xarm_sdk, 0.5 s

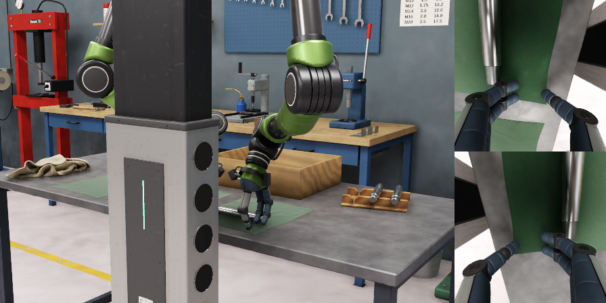R 130 -90 24, 2 0 -100, 100 0 2, 34, tips 0 -26 145, 12 25 146, -12 25 146. L 134 104 24, 2 0 -100, -100 0 -2, 34, tips 0 26 145, 12 -25 147, -12 -25 147. Base. Camera -1058 -889 458, 79 59 -17, 60 -80 0
right.set_servo_cartesian([130.2, -90.1, 24.3, 178.7, 0.0, 89.8])
right.set_gripper_position(228)
right.move_thumb(0.0, -25.7, 145.1)
right.move_index(11.5, 25.2, 146.3)
right.move_middle(-11.5, 25.2, 146.3)
left.set_servo_cartesian([133.7, 104.1, 24.2, -179.0, 0.2, -90.0])
left.set_gripper_position(231)
left.move_thumb(0.0, 26.2, 145.2)
left.move_index(11.5, -25.2, 146.8)
left.move_middle(-11.5, -25.2, 146.8)
base.move(0.0, 0.0, 0.0)

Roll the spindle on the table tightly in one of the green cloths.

right.set_servo_cartesian([130.7, -89.7, 15.4, 178.6, 0.0, 89.8])
right.set_gripper_position(231)
right.move_thumb(0.0, -25.9, 145.1)
right.move_index(11.5, 25.5, 146.3)
right.move_middle(-11.5, 25.5, 146.4)
left.set_servo_cartesian([134.9, 104.8, 15.2, -178.5, 0.1, -89.9])
left.set_gripper_position(229)
left.move_thumb(0.0, 26.1, 145.3)
left.move_index(11.5, -25.0, 146.9)
left.move_middle(-11.5, -25.0, 146.9)
base.move(0.1, -0.1, 0.0)
